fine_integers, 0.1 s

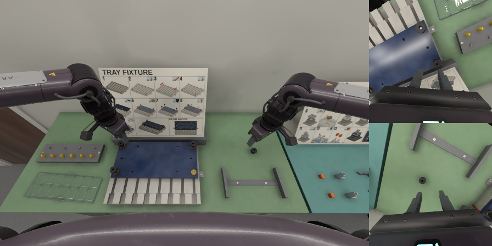R 439 -295 114, 2 2 -100, -50 87 1, 44. L 440 257 137, -1 0 -100, 50 87 0, 38. Base. Head 0 54. Camera 129 0 672, 58 0 -81, 0 -100 0
43947,-29463,11370,-8010,30124,191,4371,43961,25735,13709,-8120,-30296,55,3764,0,0,0,0,9425

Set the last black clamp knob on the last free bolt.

43973,-32443,8911,-8069,30330,6,4371,43966,25698,13693,-8122,-30292,56,3764,3,-21,1,-2,9425
